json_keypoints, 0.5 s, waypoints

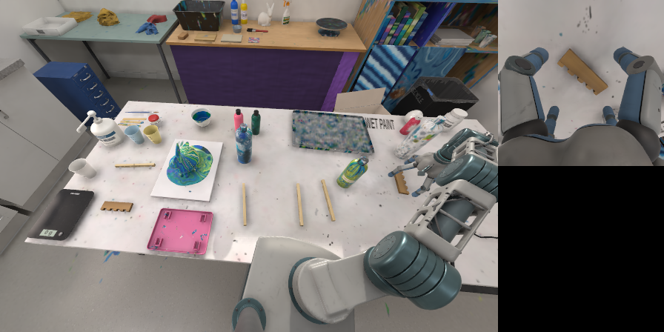R 624 -412 65, 6 -3 -100, 100 6 6, 146, tips 0 -83 158, 83 0 158, 0 82 157, -82 0 157. Base. Head 17 56. Camera 7 184 776, 53 16 -83, 29 -96 0
{"arm": {"points": [616.0, -407.9, 184.5, 541.0, -417.3, 59.8, 706.1, -406.9, 69.9], "thumb": [0.0, -82.6, 157.5], "index": [82.8, 0.0, 157.5], "middle": [0.0, 82.2, 157.5], "ring": [-82.1, 0.0, 157.4]}, "base": [0.0, 0.0, 0.000], "head": [0.296, 0.978]}

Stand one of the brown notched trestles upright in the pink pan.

{"arm": {"points": [633.7, -418.5, 132.8, 551.6, -423.1, 12.4, 717.0, -414.3, 13.2], "thumb": [0.0, -82.7, 157.5], "index": [82.1, 0.0, 157.4], "middle": [0.0, 82.2, 157.4]}, "base": [-0.1, 0.0, 0.000]}
